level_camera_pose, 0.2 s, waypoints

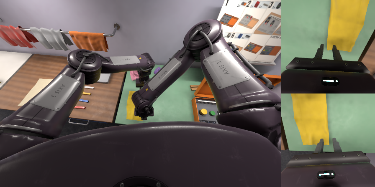R 20 638 182, 0 98 20, 100 0 -1, 30. L 22 638 361, 0 100 -10, -100 0 1, 30. Base. Head -6 62. Camera 707, 0 88 47, 100 0 0
R505659295500598520600500499030 L505660340500600490400500501030 B500500500 E500500

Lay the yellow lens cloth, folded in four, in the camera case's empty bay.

R505659296501598519600500493030 L505659340500600490400500499030
